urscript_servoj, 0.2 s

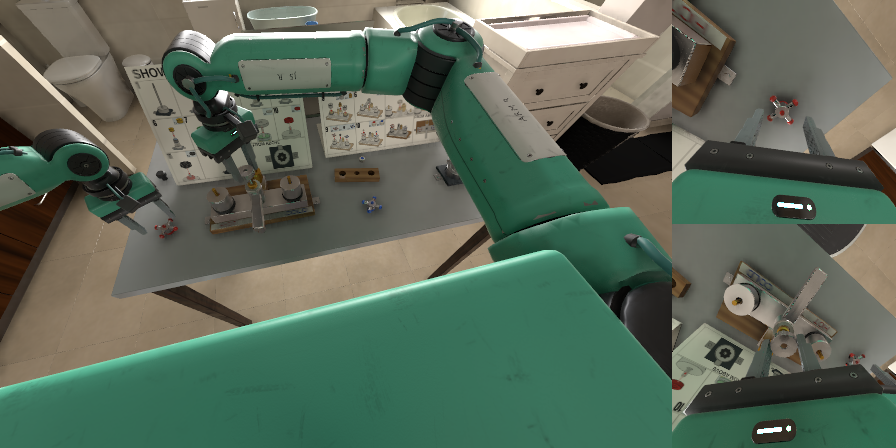R joints 97 6 -90 88 -83 92 -141, 536 97 158, 0 -1 -100, -70 72 0, 37. L joints 100 64 -110 112 90 -79 76, 525 350 54, 0 0 -100, -48 88 0, 59. Torso joints 599. Base. Camera 123 -14 525, 52 -13 -85, -24 -97 0
servoj([1.6944, 0.0961, -1.5639, 1.5432, -1.4484, 1.5996, -2.4640]) # right
rq_move(169) # right
servoj([1.7523, 1.1187, -1.9138, 1.9624, 1.5666, -1.3727, 1.3273]) # left
rq_move(117) # left
set_torso([0.599])
set_base([0.000, 0.000, 0.0000])

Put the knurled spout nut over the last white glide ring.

servoj([1.6906, 0.1003, -1.5670, 1.5491, -1.4563, 1.5926, -2.4629]) # right
rq_move(192) # right
set_base([0.000, 0.000, 0.0003])
